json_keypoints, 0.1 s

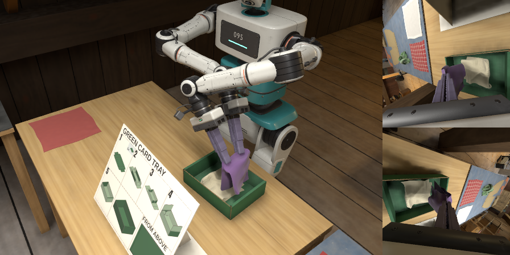R 385 276 179, 24 61 -76, -4 79 62, 3. L 453 282 178, -4 62 -78, 4 -78 -62, 2. Base. Camera 1053 871 920, -50 -64 -59, -79 62 0
{"right": {"points": [356.3, 203.8, 269.8, 385.8, 267.3, 171.6, 384.9, 285.6, 185.9]}, "left": {"points": [457.6, 207.1, 271.4, 453.0, 273.0, 170.7, 452.1, 290.5, 184.6]}, "base": [0.0, 0.0, 0.000]}

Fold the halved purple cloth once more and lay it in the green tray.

{"right": {"points": [354.7, 226.5, 246.2, 384.1, 295.2, 151.6, 383.2, 313.0, 167.2]}, "left": {"points": [455.8, 230.4, 248.5, 451.3, 300.7, 150.6, 450.3, 318.2, 166.0]}, "base": [0.0, -0.1, 0.000]}
